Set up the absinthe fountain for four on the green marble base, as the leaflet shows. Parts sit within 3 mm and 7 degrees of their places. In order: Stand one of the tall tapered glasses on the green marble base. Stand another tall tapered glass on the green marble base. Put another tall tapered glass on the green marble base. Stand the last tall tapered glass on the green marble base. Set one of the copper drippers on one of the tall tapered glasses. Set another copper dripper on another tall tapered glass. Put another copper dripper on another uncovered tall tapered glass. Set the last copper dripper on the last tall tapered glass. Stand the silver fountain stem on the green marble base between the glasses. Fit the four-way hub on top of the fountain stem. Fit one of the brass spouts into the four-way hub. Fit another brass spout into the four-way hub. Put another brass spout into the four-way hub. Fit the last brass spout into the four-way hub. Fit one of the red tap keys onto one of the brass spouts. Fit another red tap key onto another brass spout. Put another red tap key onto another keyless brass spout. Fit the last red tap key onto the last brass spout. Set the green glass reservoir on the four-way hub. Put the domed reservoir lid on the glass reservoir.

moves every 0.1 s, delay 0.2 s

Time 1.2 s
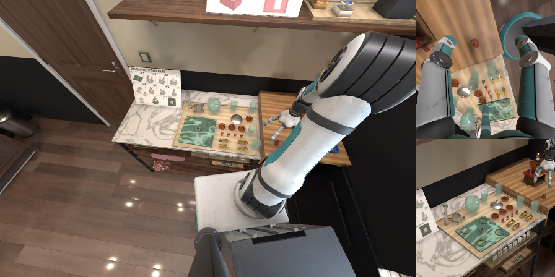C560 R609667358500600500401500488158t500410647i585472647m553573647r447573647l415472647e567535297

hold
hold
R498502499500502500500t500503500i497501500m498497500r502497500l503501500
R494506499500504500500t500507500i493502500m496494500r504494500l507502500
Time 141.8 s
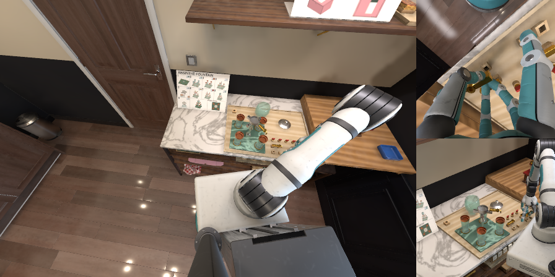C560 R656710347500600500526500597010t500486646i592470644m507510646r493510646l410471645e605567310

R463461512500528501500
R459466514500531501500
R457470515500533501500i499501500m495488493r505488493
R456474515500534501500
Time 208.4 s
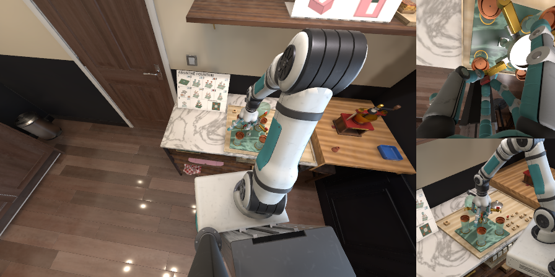C560 R562676374503600501559499419019t500482647i608465634m510514646r490514646l395466636e552537306

Rl496499497
R500493499l496499496
R501485499l494498494
R506481498500501500500l496499496
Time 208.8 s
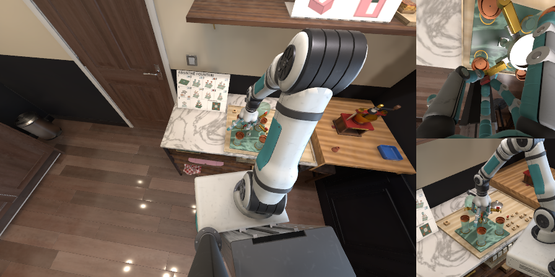C560 R562675374503600501559499419019t500482647i612464630m510514647r490514646l392465634e551537305

R513481499500503500500
R528487500500505500500l496499496
R542493501500506501500l496498496
R550498500500508501500
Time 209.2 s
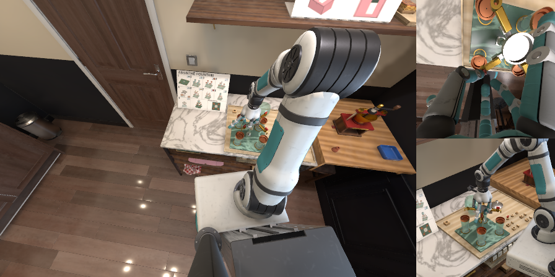C560 R565669374503600501558499418019t500482647i612464630m510514647r490514646l391465633e552535301

R553500500500510500500
R553502500500511500500l496499496
R552503500500511500500
R552504500500512500500
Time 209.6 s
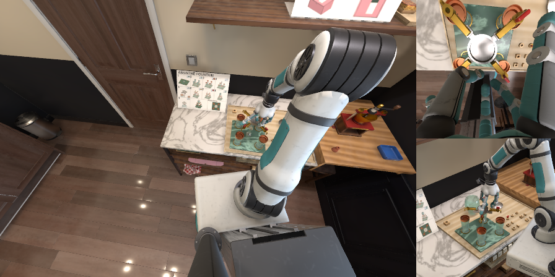C560 R587667374502600501546500411019t500482647i612463630m510514647r490514646l390464631e561537303

R553504500500513500500
R553505500500513500500
R552506501501513499500
R549512500501513499500
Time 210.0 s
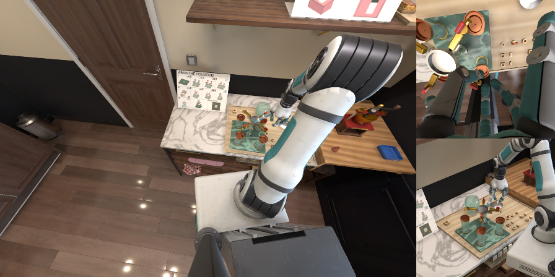C560 R610669375501600500528500404019t500482647i612463630m510514647r490514646l389464631e572542308

R546519500500513500500
R540528500500513500500
R533537500500512500500
R521544500500511500500
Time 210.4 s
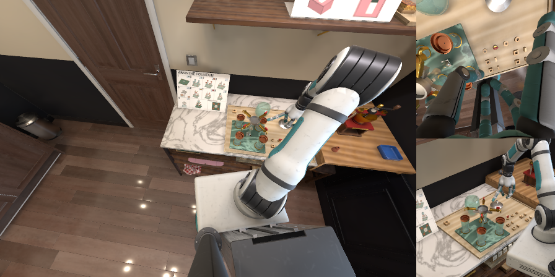C560 R631676375500600500509500400019t500482647i612463630m510514647r490514646l389464631e584551313

R510549499500511500500
R503550499500510499500
R500549499501509499500
R498542499501507499500
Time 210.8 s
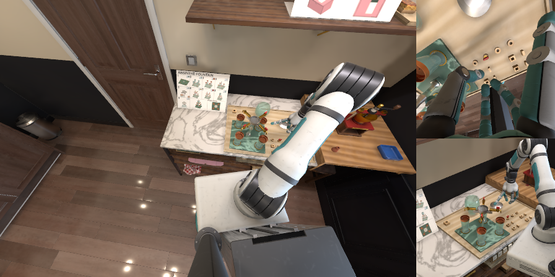C560 R639697375499600499491499400019t500482647i612463630m510514647r490514646l389464631e593565321

R499534499501504500500
R499523499501502500500
R499513498
R499504499500500499500
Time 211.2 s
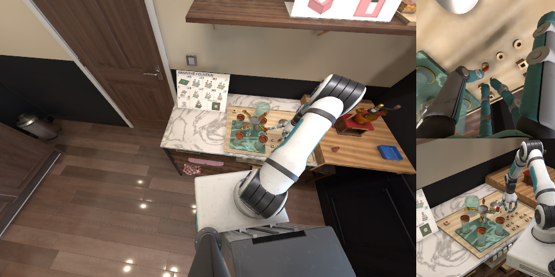C560 R639714375499600500483500402019t500482647i612463630m510514647r490514646l389464631e597575325

hold
R499499499
hold
R499500499
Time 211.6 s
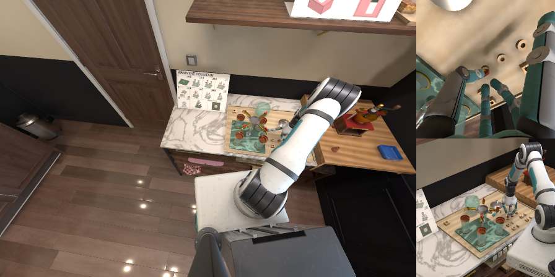C560 R639717375500600500482500402019t500482647i612463630m510514647r490514646l389464631e597576325

R499506499500499500500
R499513498500498500500
R499514498500498500500
R499511499
R499506499
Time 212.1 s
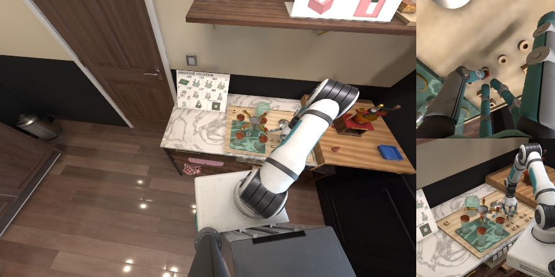C560 R639721375500600500484500401019t500482647i612463630m510514647r490514646l389464631e598579327

hold
hold
Rt500502500m499498500r501499500l498499498
Rt500505500m497496500r503496500
Rm497495500
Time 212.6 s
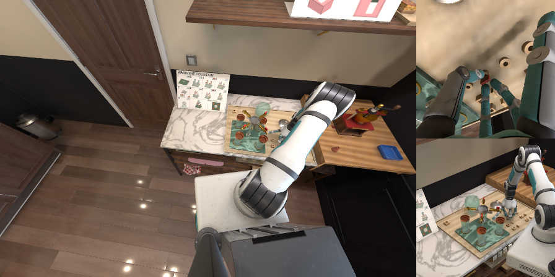C560 R639723375500600500484500401019t500482647i612463630m510514647r490514646l389464631e599580327

Rt500505500m496495500r503496500
Rt500505500m496495499r503496500
Rt500505500m496495499r503496500
Rt500500499m497496501r504496500
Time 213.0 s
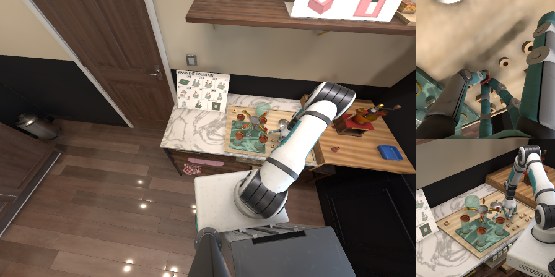C560 R639723375500600500484500401009t500488647i612463630m507510647r492510647l389464631e599580327

Rt500504497m497496497r503497497
Rt500511493i498501502m493491492r506492493l501500501
Rt500517489i495502505m490487488r509488489l504501504
Rt500517489i493502506l507502506
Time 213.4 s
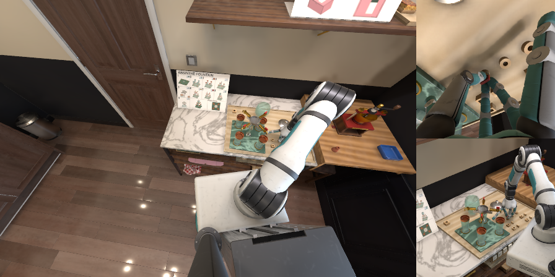C560 R639723375500600500484500401006t500488647i612463630m506508648r493508647l389464631e599580327

Rt500516490i493502506r509488491l507503506
Ri494502505l506502505
Ri494502505l505502504
Rl504501503
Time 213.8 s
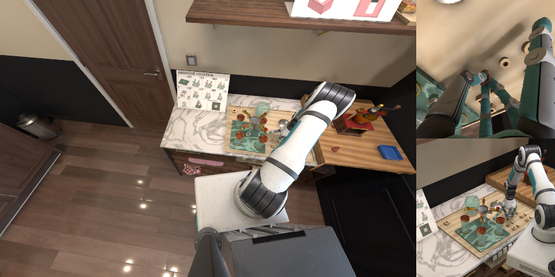C560 R639723375500600500484500401003t500490646i606465635m506507647r494508646l394465636e599580327

hold
hold
hold
hold
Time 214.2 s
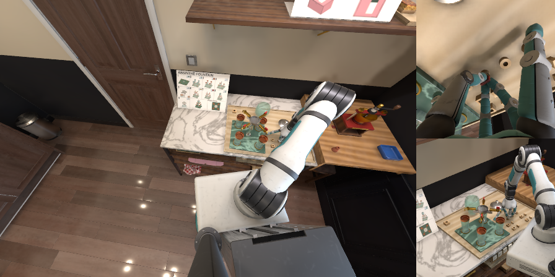C560 R639723375500600500484500401003t500490646i601467639m506507647r494508646l400467640e599580327

hold
R499493499
R499486499
R499477500500497500500
R499470499500492500500
R499459499500486500500
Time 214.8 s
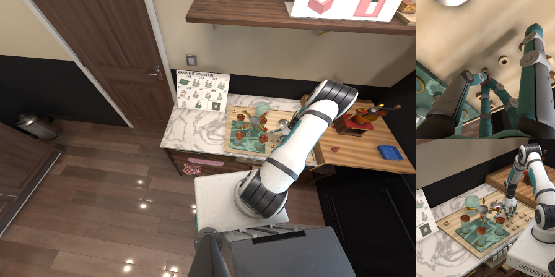C560 R639718375500600500486500401003t500490646i601467640m506507647r494508646l400467640e597576326

R499451499500481500500
R499447499499476500500i499500501m491488491r510488491
R499446499499473500500
R496446501499471500500
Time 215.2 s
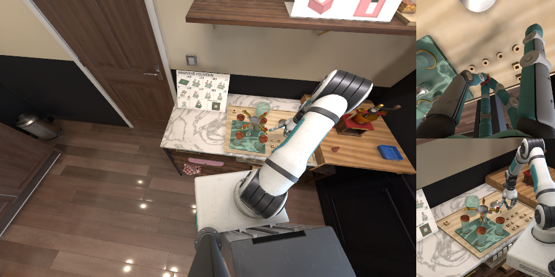C560 R639698375501600500514500401003t500490646i601467640m506508647r494508646l400467640e592564320

R491448503499470500500
R482453506499469500500
R474459510499468500500
R465469514499467500500
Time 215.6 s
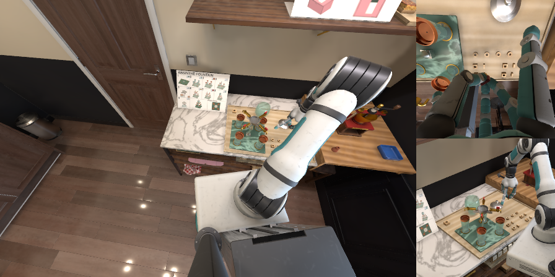C560 R635676377501600499556498417003t500490646i598468641m506508647r494508646l400467640e584552314

R459478516498467501500
R456486518498468501500
R456491518499468501500
R454495519499467501500
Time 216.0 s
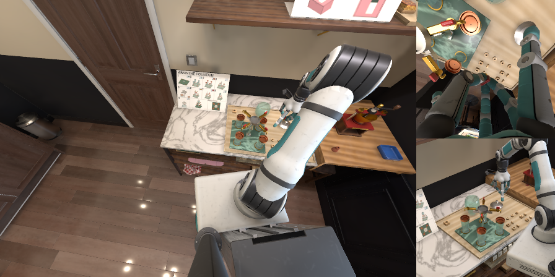C560 R619666384502600497589497454003t500490646i598468641m506508647r494508646l400467640e574547313

R453496519499467501500
R452497519499469501500
R452497519499470501500
R452497520499471501500
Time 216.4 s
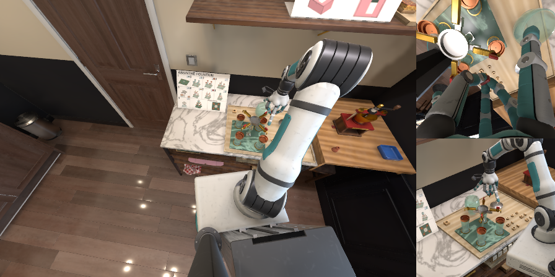C560 R599665393503600497600497501003t500490646i598468641m506508647r494508646l400467640e566546316

R452498520499473501500m491489492r511488490
R455500519499477501500
R459502517499481501500
R469507513500486501500
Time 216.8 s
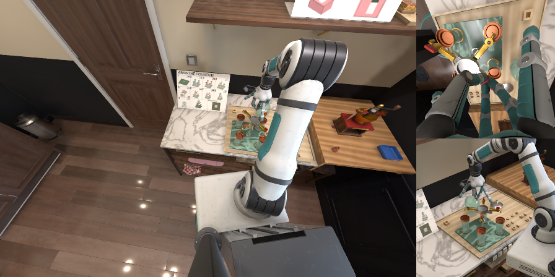C560 R578664402504600496591498541004t500490646i598468641m506508647r494508646l400467640e558547320

R479511508500491501500
R490512503500495501500
R498511500
hold
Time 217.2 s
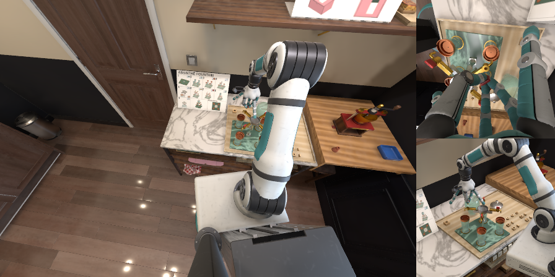C560 R568669406503600495584500555004t500490646i598468641m506508647r494508646l400467640e555550325

hold
R501499499
hold
hold
hold
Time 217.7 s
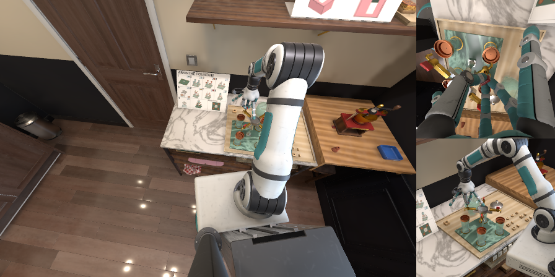C560 R568670407503600496584500555004t500490646i598468641m506508647r494508646l400467640e555551325

hold
R501500499
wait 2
R501499499
hold
R501500498
R500502498501501500500
R500503498
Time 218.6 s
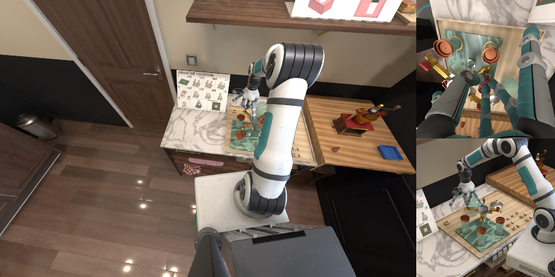C560 R568670407503600496584500555004t500490646i598468641m506508647r494508646l400467640e555551325

R500504498
R501505498
R501505499
R501504499r511487489
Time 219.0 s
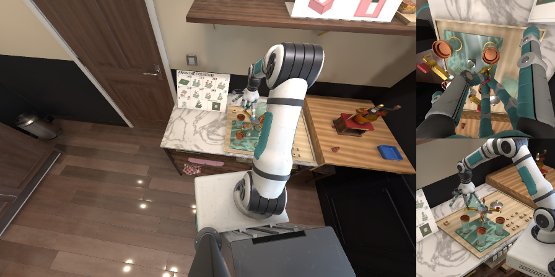C560 R568672406503600496584499554004t500490646i598468641m506508647r494508646l400467640e555551326

R500504498
R500504498
R500503498
R500502498
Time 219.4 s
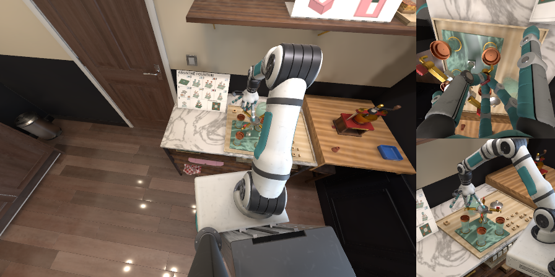C560 R568674406503600496584499554004t500490646i598468641m506508647r494508646l400467640e555552326

R500501498
hold
hold
Rt500513492m493491493r509489491
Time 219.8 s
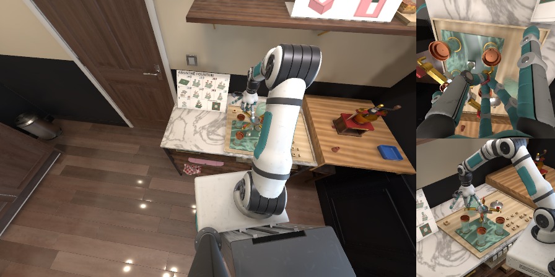C560 R568676406503600496584499554004t500490646i598468641m506508647r494508646l400467640e555553327

Rt500505497i501500500m497497498r504496497
Rt500499500m500501500r500501500
hold
Rt500499500m500501500r499500500
Ri499500501m500500499r500500499
Rt500498499m501502499r499502499
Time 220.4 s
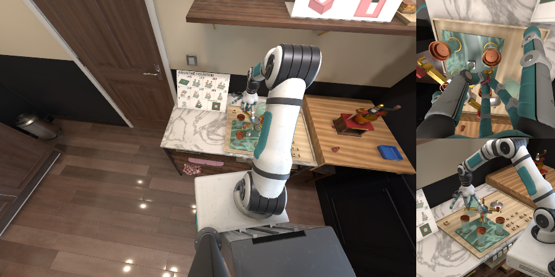C560 R568676406503600496584499554007t500488646i598468641m507509648r493510647l400467640e555553327

Rt500494499i504499497m504505499r497504499l496499497
Rt500493500i508498494m503505500r497504500l494498495
Rt500496501i507498495l495499496
Ri509497493l490497492
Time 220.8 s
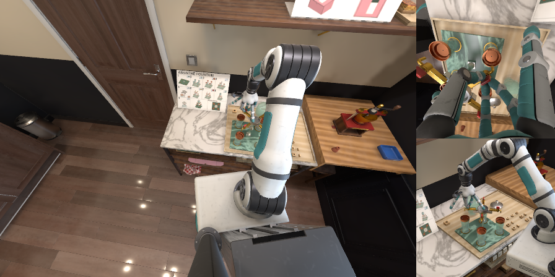C560 R568676406503600496584499554016t500483645i601467639m510513646r491512646l398467639e555553327

Ri508497493l490497492
Ri505498495
Ri504499496l494498495
Ri504499496
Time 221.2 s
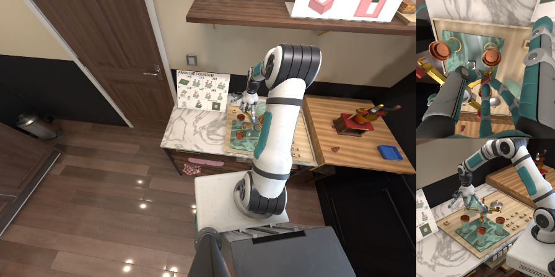C560 R568676406503600496584499554019t500482646i609464632m510514647r490514646l390464632e555553327

Ri502499498
R501495499
R501490499i502499498l498499498
R500484499i504499496
R500481499i504499496
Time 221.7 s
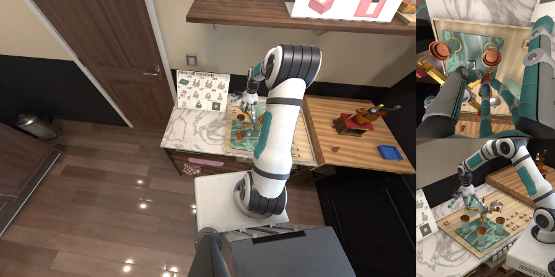C560 R568675406503600496584499554019t500482647i608465633m510514647r490514646l389464631e555552326

R500484499l499500499
R500489499i502499498
hold
R501498499
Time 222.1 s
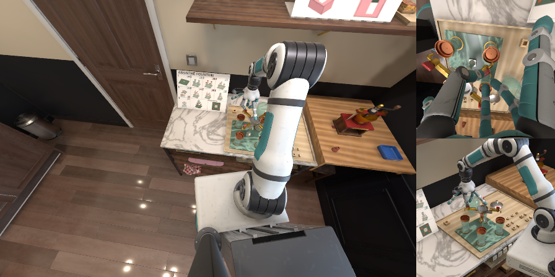C560 R568669406503600496584499554019t500482647i609465633m510514647r490514646l387463629e555550324

Ri504499496
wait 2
Rt500492504i501500500m505507503r495507504l503501503
Rt500469507i493502505m518525506r481525507l511504509
Rt500453506i483505511m533545504r467545505l521507515
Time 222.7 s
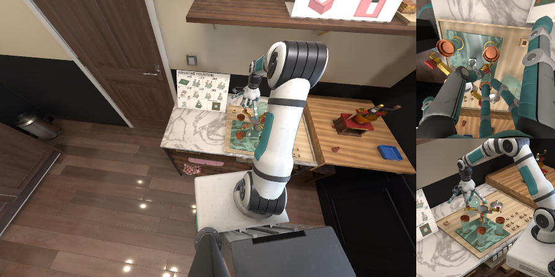C560 R568667406503600496584499554019t500482647i608465633m510515647r490514646l387463629e555549323

Rt500444499i479507512m536550498r464550498l524508515
Rt500455494i483506509m528539494r472539493l518506510
Rt500472493
Rt500487496
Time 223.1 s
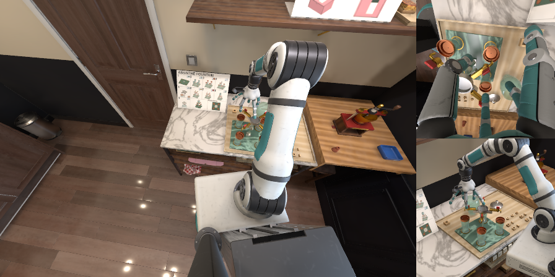C560 R568667406503600496584499554127t500430653i592470644m542559652r458558652l407470644e555549323

Rt500495498m502503498
hold
Rt500504499i498500500m500499499r501499500l502500500
R506499502t500510500i495501500m498496500r503496500l505501500
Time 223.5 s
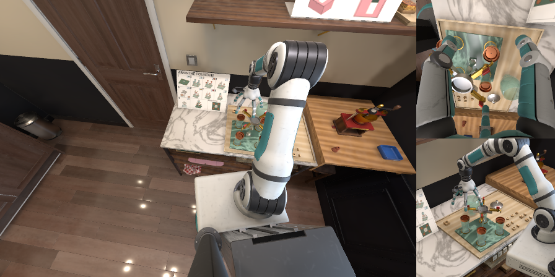C560 R568667406503600496584499554158t500410647i586472646m552573647r447572647l414472646e555549323

R513499507t500512500i492502500m496494500r505493500l508502500
R525499515501499501500t500510500i491503500m494492500r506492500l510503500
R535499522t500507500i490504500m493491500r506491500l510504500
R542500525501499501500t500505500i490504500m493491500r506491500l510504500
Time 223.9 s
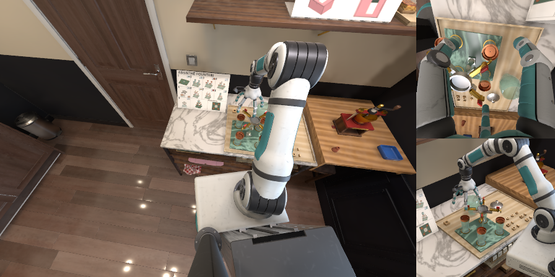C560 R572667408503600496584500554148t500421647i579474647m549568647r451567647l420474647e557552326

R544500526501498500500t500504500i496501500m498497500r503497500l504501500
R544501527501498500500t500504500i496501500m498497500r503497500l504501500
R543503527501498501500t500498500
R542511526502498501500t500501501i488504501m493490501r507490501l512504501
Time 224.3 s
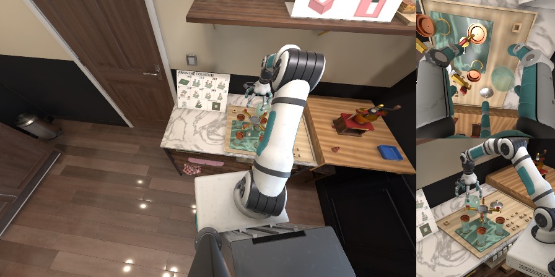C560 R590667420502600497583500556130t500427647i570477647m543559647r457559647l430477647e566563333

R540519524t500498500i499500500m499499500r501499500l501500500
R532529519501499500500t500503500i499500500m499499500l501500500
R524537514501498500500t500505500i495502500m497496500r502496500l505502500
R514538508t500500499i501500499m501501499r499501499l499500499
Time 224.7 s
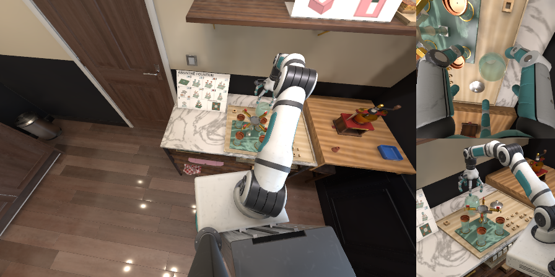C560 R608674431500600499581501558122t500427647i564479647m540555647r461554647l436479647e575581342

R506533503t500501499
R501523500502500500500
R499514499
R499506499r499501500
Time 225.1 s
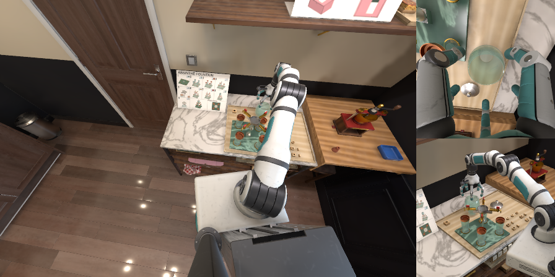C560 R613690434500600499580501560122t500430647i565479647m540555647r460555647l435479647e578594345

R499501499
hold
Ri501500500
hold
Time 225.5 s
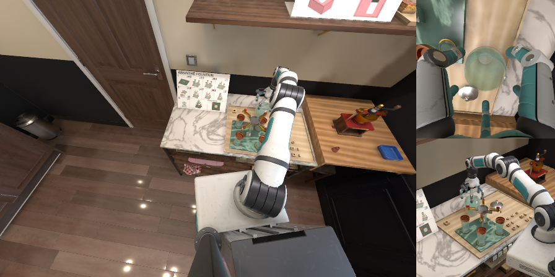C560 R613692434500600500580500560123t500430646i566479646m541556646r459556646l434479646e578594345

hold
hold
R498498498
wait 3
R500506499
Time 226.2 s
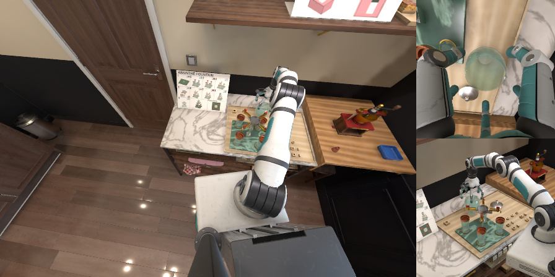C560 R613692434500600500580500560123t500431646i566479646m541556646r459556646l434479646e578594345

R500513498
R500520498
R500523499
R500525498
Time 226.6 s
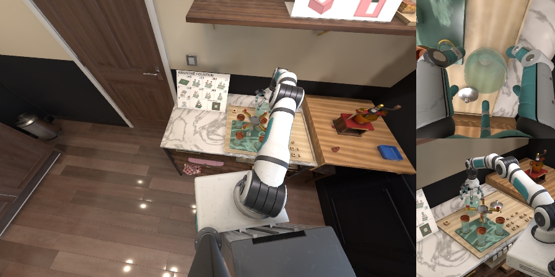C560 R613696434500600500580500560123t500431646i566479646m541556646r459556646l434479646e578597346

R500523499t500502500i498501500m498498500r501498500l503501500
R500518499i496501501m497497501r502497501l504501501
R499512498t500510501i486504501m491488501r508488501l514504501
R499504499t500502500i498500500m499498500r502498500l502500500
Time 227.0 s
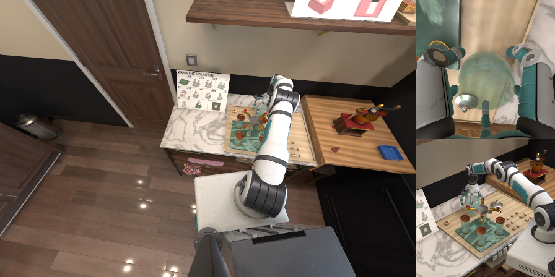C560 R613707434500600500580500560122t500431646i566479646m540556646r459556646l435479646e579605347

Rt500505501i492502500m495493500r505493500l508503500
Rt500497499i504499499m503503499r498504499l495499499
Rt500498500i500501500m500499500r501500500l501501500
Rt500501500i501500500m500501500r500501500l499500500
